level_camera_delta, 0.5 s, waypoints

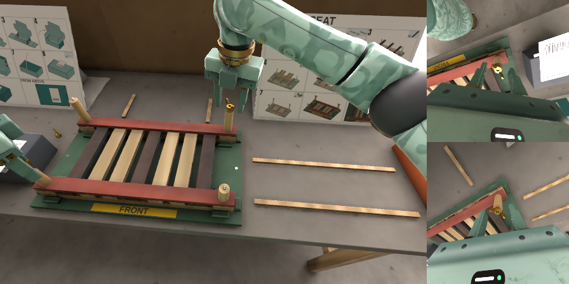R 40 328 373, -2 100 -1, 93 1 -36, 46. L -385 358 211, 0 100 -1, -79 1 61, 46. Base. Head 5 52. Camera 1295, 0 79 62, 100 0 0

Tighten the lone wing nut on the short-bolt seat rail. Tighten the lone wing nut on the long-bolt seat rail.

R500500500499587500460 L500500500500588499454 B500500500
